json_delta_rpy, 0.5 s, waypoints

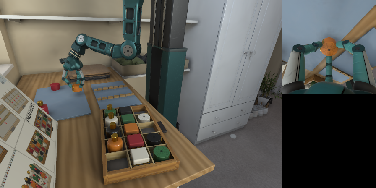R 351 -165 833, 0 0 -100, -99 -12 0, 46, tips 0 -30 152, 27 16 152, -29 17 152. Base. Camera 382 768 1179, -39 -82 -42, -91 42 3

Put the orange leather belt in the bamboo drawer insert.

{"arm": {"position": {"x": -20.1, "y": 57.2, "z": 55.4}, "rotation": {"roll": 0.2, "pitch": 0.0, "yaw": 18.0}, "grip": 0.21, "thumb": {"thumb_x": 0.0, "thumb_y": 10.8, "thumb_z": -3.8}, "index": {"index_x": -11.3, "index_y": -6.6, "index_z": -4.3}, "middle": {"middle_x": 13.2, "middle_y": -7.6, "middle_z": -4.7}}}
